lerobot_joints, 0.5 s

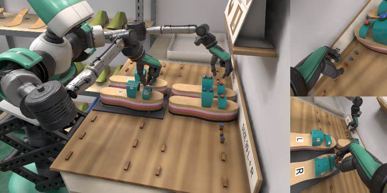R joints 120 42 -79 117 87 -69 29, 492 0 135, 1 0 -100, 64 76 0, 8, tips 15 35 124, 24 58 125, 7 58 125, -10 43 56, -22 41 51. L joints 113 37 -84 50 92 -58 -8, 784 279 69, 4 -1 -100, -94 34 -5, 28, tips 15 -25 124, 24 -68 125, 6 -68 125, -10 -40 66, -21 -39 60. Torso joints 93. Base. Camera 666 -846 581, -18 84 -51, 98 21 0
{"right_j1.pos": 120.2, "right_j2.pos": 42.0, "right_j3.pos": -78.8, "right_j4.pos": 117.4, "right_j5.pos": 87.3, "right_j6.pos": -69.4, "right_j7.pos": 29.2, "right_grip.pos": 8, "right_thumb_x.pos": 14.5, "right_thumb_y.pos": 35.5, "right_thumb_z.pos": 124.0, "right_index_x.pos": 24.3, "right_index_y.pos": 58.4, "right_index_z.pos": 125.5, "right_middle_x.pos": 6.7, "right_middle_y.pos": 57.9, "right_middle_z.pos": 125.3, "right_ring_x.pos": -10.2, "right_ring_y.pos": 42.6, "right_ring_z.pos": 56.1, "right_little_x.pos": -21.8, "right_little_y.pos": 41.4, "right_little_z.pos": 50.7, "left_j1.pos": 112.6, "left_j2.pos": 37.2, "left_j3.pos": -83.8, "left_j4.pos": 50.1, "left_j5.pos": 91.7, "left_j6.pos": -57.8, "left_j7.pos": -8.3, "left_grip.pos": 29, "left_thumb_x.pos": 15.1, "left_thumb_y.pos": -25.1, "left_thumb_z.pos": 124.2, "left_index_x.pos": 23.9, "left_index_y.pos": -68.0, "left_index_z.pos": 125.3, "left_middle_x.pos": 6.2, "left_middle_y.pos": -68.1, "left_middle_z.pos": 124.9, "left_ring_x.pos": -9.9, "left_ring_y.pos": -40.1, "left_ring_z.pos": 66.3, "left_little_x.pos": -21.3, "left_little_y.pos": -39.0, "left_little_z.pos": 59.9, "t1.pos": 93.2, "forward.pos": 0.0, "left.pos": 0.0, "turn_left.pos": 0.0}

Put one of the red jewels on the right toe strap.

{"right_j1.pos": 119.7, "right_j2.pos": 42.0, "right_j3.pos": -79.1, "right_j4.pos": 117.6, "right_j5.pos": 86.7, "right_j6.pos": -69.0, "right_j7.pos": 29.2, "right_grip.pos": 0, "right_thumb_x.pos": 15.7, "right_thumb_y.pos": 45.0, "right_thumb_z.pos": 120.9, "right_index_x.pos": 22.3, "right_index_y.pos": 50.4, "right_index_z.pos": 122.5, "right_middle_x.pos": 6.6, "right_middle_y.pos": 54.7, "right_middle_z.pos": 124.2, "right_ring_x.pos": -10.4, "right_ring_y.pos": 42.9, "right_ring_z.pos": 56.1, "right_little_x.pos": -21.2, "right_little_y.pos": 41.0, "right_little_z.pos": 50.9, "left_j1.pos": 112.0, "left_j2.pos": 37.4, "left_j3.pos": -84.0, "left_j4.pos": 50.9, "left_j5.pos": 91.3, "left_j6.pos": -57.0, "left_j7.pos": -7.5, "left_grip.pos": 29, "left_thumb_x.pos": 15.3, "left_thumb_y.pos": -24.9, "left_thumb_z.pos": 124.2, "left_index_x.pos": 23.1, "left_index_y.pos": -68.5, "left_index_z.pos": 125.4, "left_middle_x.pos": 6.2, "left_middle_y.pos": -68.5, "left_middle_z.pos": 124.9, "left_ring_x.pos": -9.9, "left_ring_y.pos": -40.1, "left_ring_z.pos": 66.5, "left_little_x.pos": -21.0, "left_little_y.pos": -39.3, "left_little_z.pos": 59.8, "t1.pos": 93.2, "forward.pos": 0.1, "left.pos": 0.0, "turn_left.pos": 0.0}
